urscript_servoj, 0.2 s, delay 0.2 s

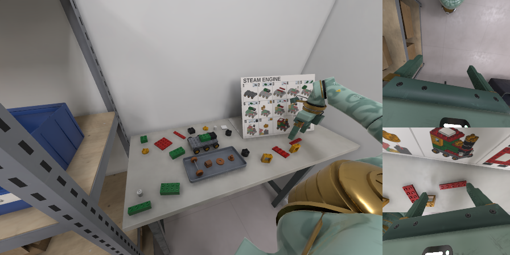R joints 115 114 -92 74 -135 118 -68, 218 -743 57, -1 1 -100, -21 -98 -1, 94. L joints 75 139 -54 139 146 -99 95, 224 463 152, 0 -1 -100, -86 50 0, 110. Torso joints 184. Base. Head -42 36. Camera 203 -59 431, 60 -54 -59, -67 -74 0
servoj([2.0124, 1.9950, -1.6086, 1.2974, -2.3511, 2.0537, -1.1842]) # right
rq_move(38) # right
servoj([1.3120, 2.4339, -0.9473, 2.4207, 2.5561, -1.7206, 1.6510]) # left
rq_move(0) # left
set_torso([0.184])
set_base([0.000, 0.000, 0.0000])
set_head([-0.7328, 0.6271])

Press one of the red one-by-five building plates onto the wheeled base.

servoj([2.0354, 1.9737, -1.6487, 1.2135, -2.3397, 1.9963, -1.1615]) # right
servoj([1.3134, 2.4441, -0.9342, 2.4180, 2.5733, -1.7284, 1.6463]) # left
set_torso([0.180])
set_base([0.000, 0.000, 0.0001])
set_head([-0.7329, 0.6260])
